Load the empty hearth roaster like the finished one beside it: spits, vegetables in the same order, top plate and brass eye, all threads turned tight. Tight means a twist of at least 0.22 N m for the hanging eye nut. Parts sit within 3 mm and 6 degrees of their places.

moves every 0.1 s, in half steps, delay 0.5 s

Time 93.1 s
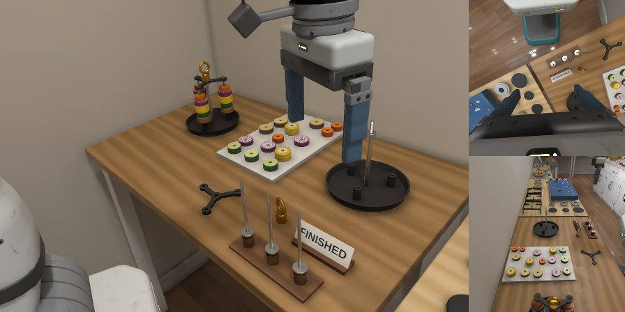C532 R518554343501600500463500593110e436479302

hold
B504500505
B514500517
B525501534
B534501550
R500502503 B538501559
B537502561
R500500503 B528502554
B514502538
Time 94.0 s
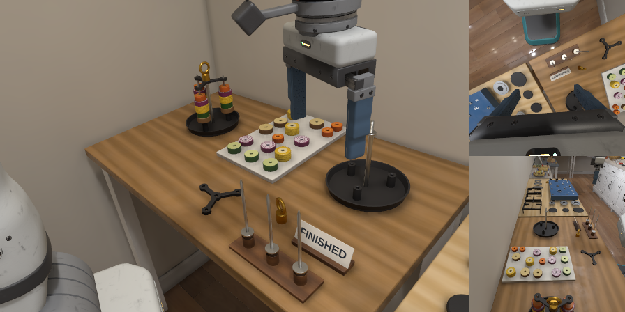C532 R520554346501600501462500592110e438479303

hold
R496498496
hold
hold
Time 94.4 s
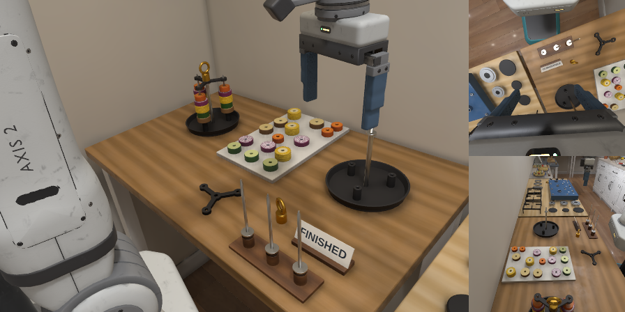C532 R528555363500600500452500588110e450479310

R503500500
hold
hold
hold
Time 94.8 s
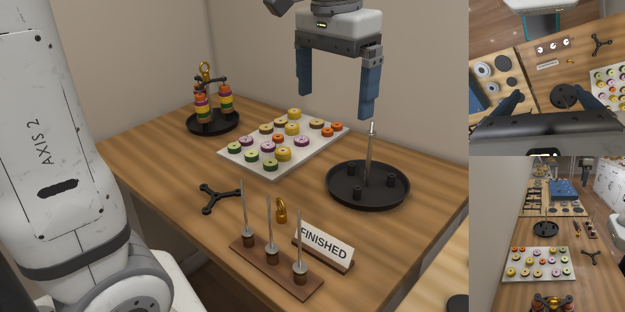C532 R527554366501600501448500585110e454479312

R494506494500500500460 B500500500
R487516488500500500460
R475540474500502500460
R464562460500502500460
R451578447500504500460
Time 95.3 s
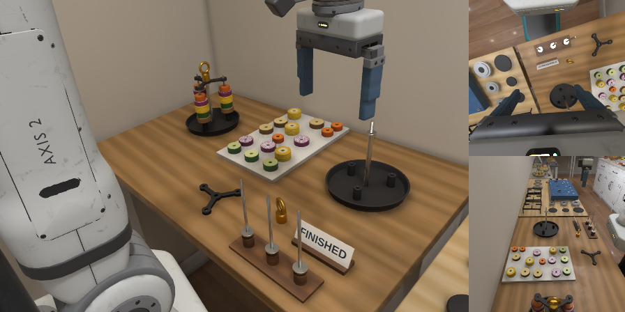C532 R528554367500600501448500585110e454479312

R448582442500504500460
R451576447499504501460
R459564456499502501461
R475550474
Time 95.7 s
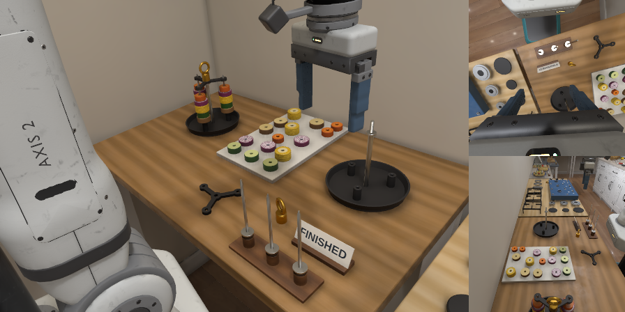C532 R523562362500600500449500586082e450479309

R488536486
R497520497
hold
hold
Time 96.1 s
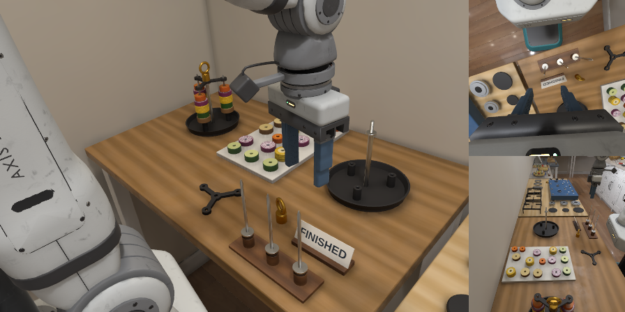C532 R514576352500600500451500587051e444480305

hold
hold
hold
hold
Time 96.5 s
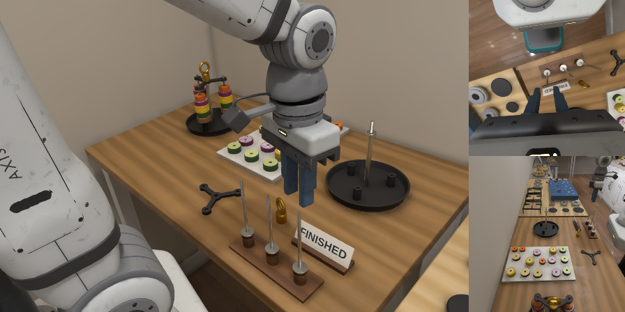C532 R512583350500600500451500587025e443480305

R500516500
R500536500
R500556500
R501564501
R500564500
R500556500
R500542500
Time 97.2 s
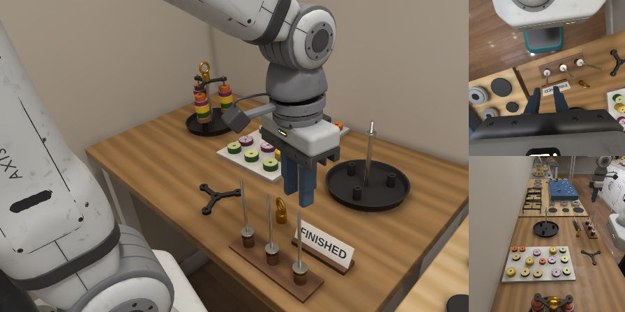C532 R512584350500600500451500587025e444480305

R500528500501502499474
R500516500
R500508500500500500500
hold
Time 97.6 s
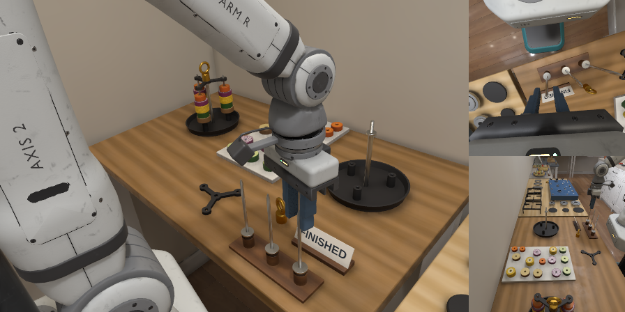C532 R512596350500600500451500587025e452479310

hold
hold
hold
hold
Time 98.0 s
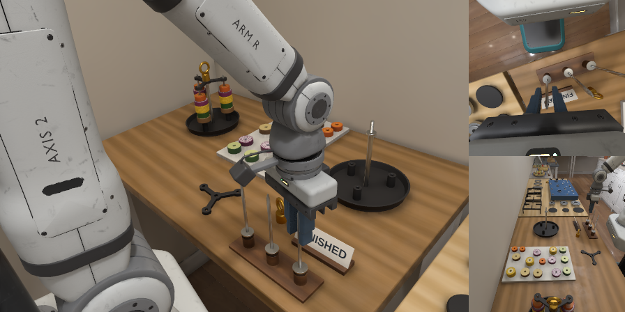C532 R512603350500600500452500588016e456479313

R500478500
R501456501
R507438507
R517436519
R545446546
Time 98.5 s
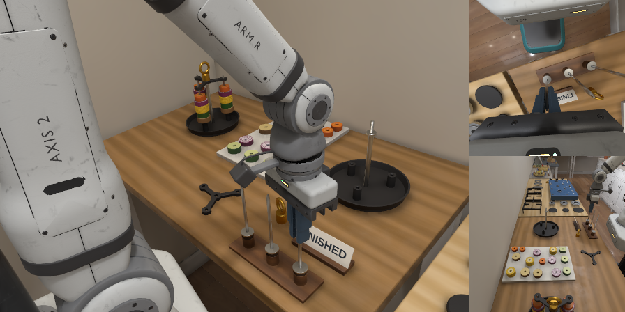C532 R512603350500600500451500587005e457479314

R569462569
R589470586
R592472591
R588472587
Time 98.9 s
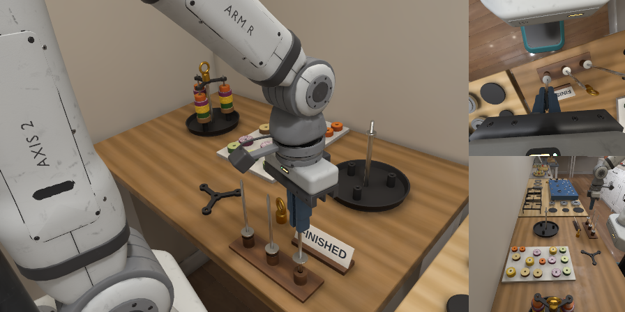C532 R513596350500600500451500587005e452479311

R582476582
R574486573
R568496568
R575508575
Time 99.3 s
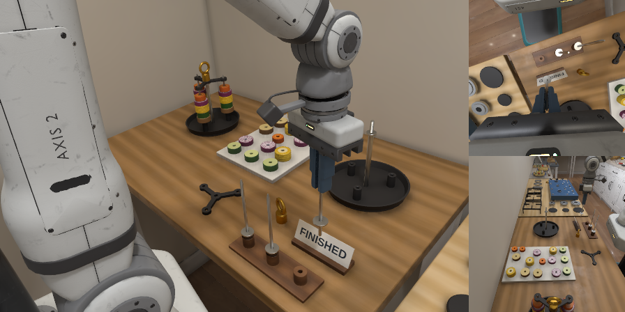C532 R525587363499600500451500587005e461480317

R587516586
R595520594
R595520594
R585518585
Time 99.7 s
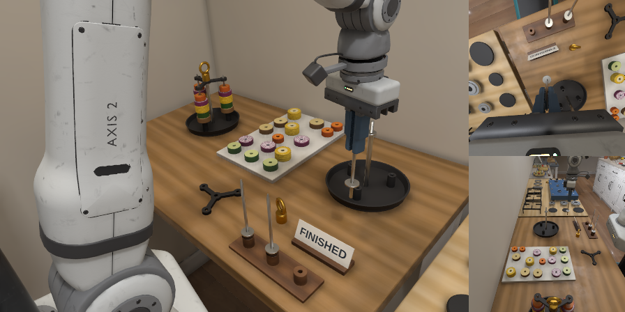C532 R542582380499600500451500587005e476483329

R571520571
R546524544
R523528522
R507518507
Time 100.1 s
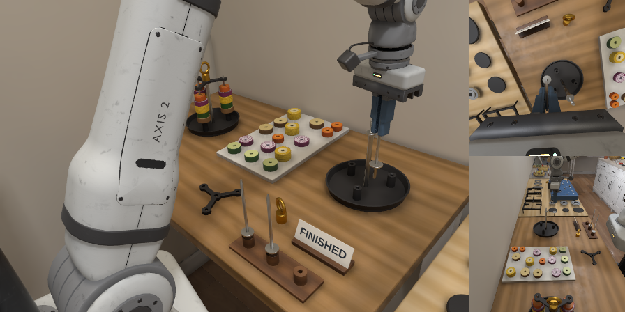C532 R562585399499600500451500587005e496496346

hold
hold
hold
hold
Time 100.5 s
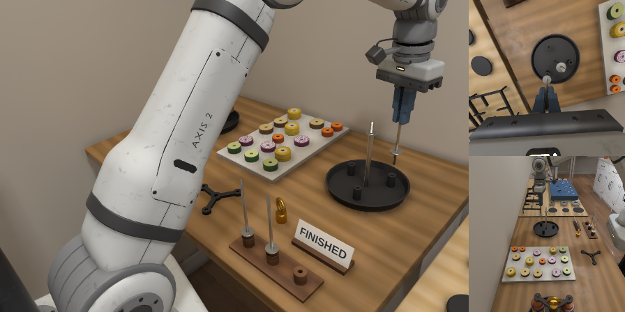C532 R574589411499600500451500587005e505505354

hold
hold
hold
hold
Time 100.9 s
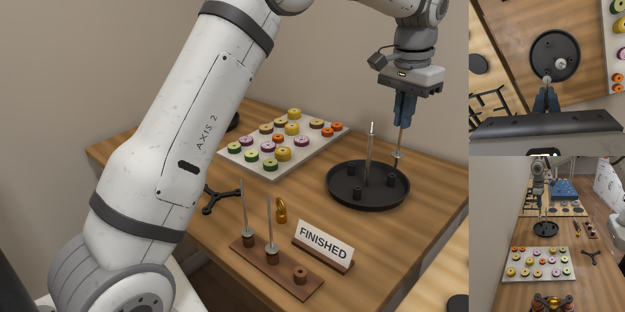C532 R575591412500600500451500587005e506506355

R499502499
R497506497
R496508496
R493508496
R493508496
R494510497
R497510497
R499512499
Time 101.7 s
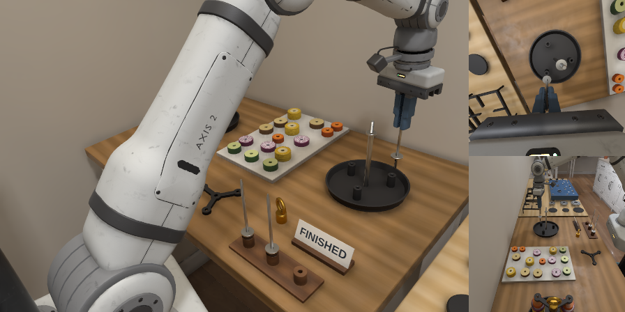C532 R575592411500600500451500587005e506506355

R499510499
R499510499
R500510500
R500512500
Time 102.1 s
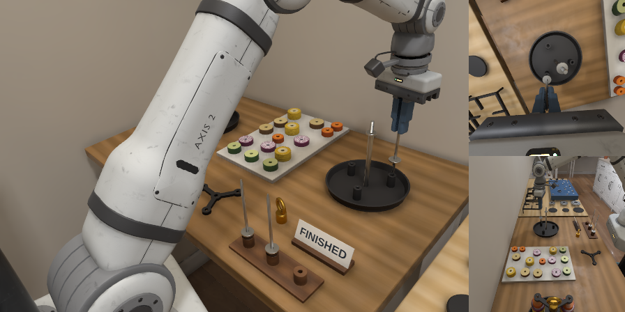C532 R573595411500600500451500587005e506506355

R500512500
R500510500
R500510500
R500512500
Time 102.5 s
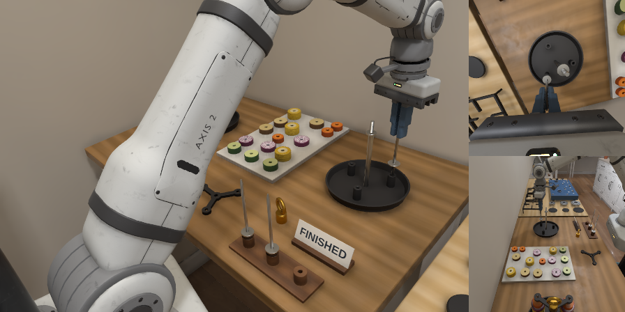C532 R573597411500600500451500587005e506506355

R499512499
R499512499
R500510500
R500512500
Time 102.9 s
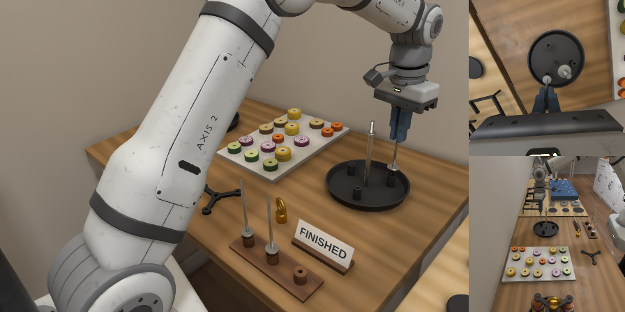C532 R573599411500600500451500587005e506507355

R500510500500500500521
hold
hold
hold
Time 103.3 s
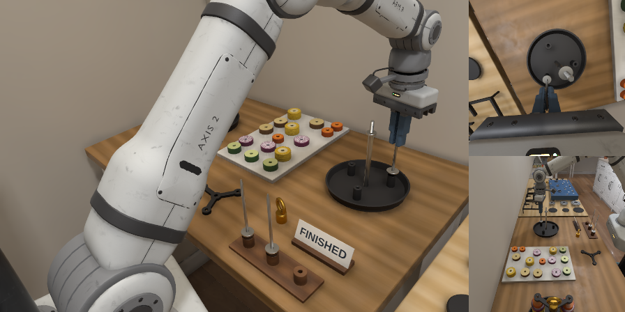C532 R573602411500600500451500587005e507507356

hold
hold
hold
hold
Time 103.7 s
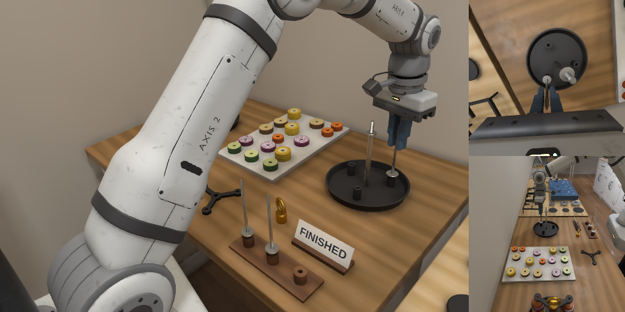C532 R573603411500600500451500587020e507508356

R500480500
R499456499
R496430496
R487416490500498500500
